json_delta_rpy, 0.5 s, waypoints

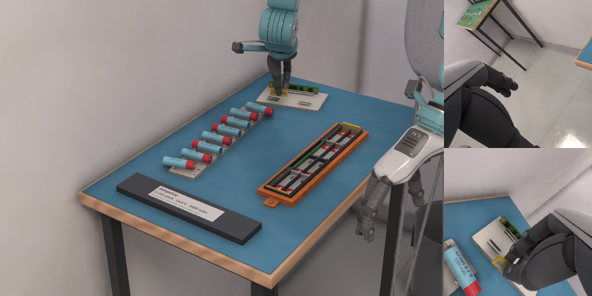R 26 -572 62, -5 -4 -100, -77 -64 6, 0, tips 15 39 124, 22 53 125, 4 54 125. L 282 -25 134, 0 0 -100, -100 0 0, 96, tips 15 12 123, 21 -106 124, 4 -106 125. Base. Camera 957 497 736, -50 -70 -51, -80 60 -3

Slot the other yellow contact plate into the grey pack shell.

{"right": {"position": {"x": 122.7, "y": 147.1, "z": -0.6}, "rotation": {"roll": 0.1, "pitch": 0.7, "yaw": -14.1}, "thumb": {"thumb_x": 1.9, "thumb_y": 16.1, "thumb_z": -6.1}, "index": {"index_x": -1.5, "index_y": -10.1, "index_z": -4.0}, "middle": {"middle_x": 0.5, "middle_y": -5.0, "middle_z": -2.4}}, "left": {"position": {"x": 0.1, "y": 0.0, "z": 0.0}}}
